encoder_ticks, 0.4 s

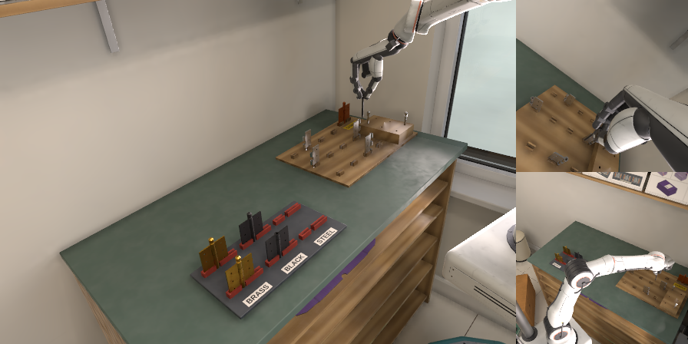R joints 17 18 93 24 41 -64, 730 -109 219, 9 1 -100, 97 23 9, 0, tips 23 55 176, 34 74 178, 9 75 178, -14 61 79, -31 60 72. Torso joints 526. Base. Camera -154 782 671, 76 -39 -51, -51 -85 -11
2245,2257,3104,2322,2518,1318,0,23,55,176,34,74,178,9,75,178,-14,61,79,-31,60,72,526,0,0,2048

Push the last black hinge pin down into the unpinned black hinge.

2150,2146,3248,2298,2437,1439,0,23,68,172,32,68,175,8,68,175,-14,61,79,-31,60,72,526,0,0,2048
